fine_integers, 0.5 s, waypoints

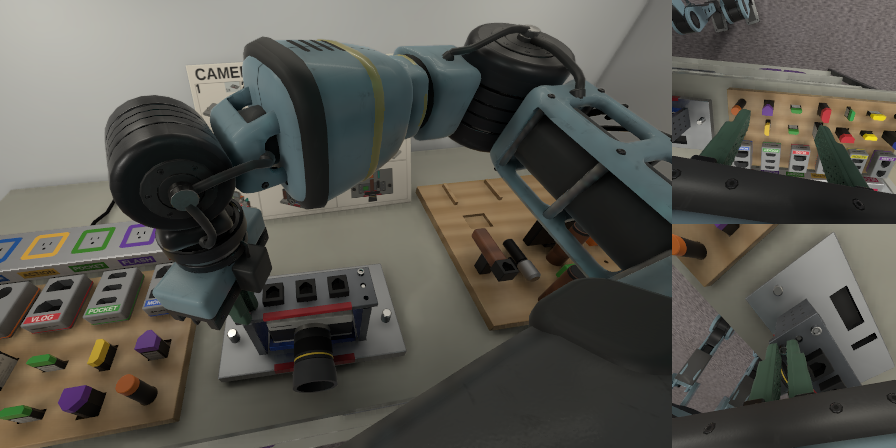R 395 -10 146, -1 0 -100, 76 -64 0, 9. L 367 271 270, 0 0 -100, 42 91 0, 70. Base. Head -27 47. Camera 200 -36 466, 62 -31 -73, -45 -89 0
39527,-1010,14615,28478,13237,-134,853,36718,27117,26993,-6814,-30650,-29,6973,0,0,0,-4650,8123

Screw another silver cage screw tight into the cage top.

39593,-844,14613,24480,19703,-74,2352,36746,27151,26976,-6811,-30647,-21,6973,4,3,-1,-4658,8124
